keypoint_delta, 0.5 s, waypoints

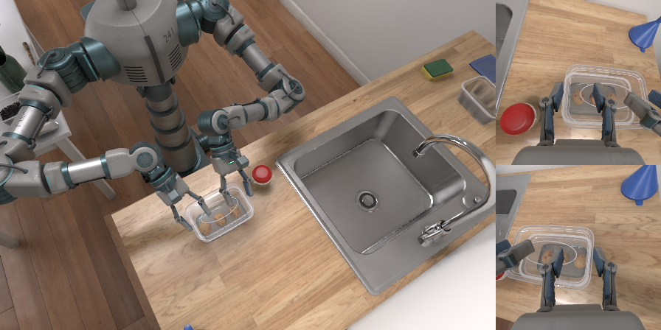R -127 874 289, 55 68 -49, -75 14 -65, 52. L -14 872 351, 29 70 -65, -84 -14 -53, 52. Base. Camera 991, 1 89 46, 100 -1 0

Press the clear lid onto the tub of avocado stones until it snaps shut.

R505525507501499501510500505 L499524502498500501491501495
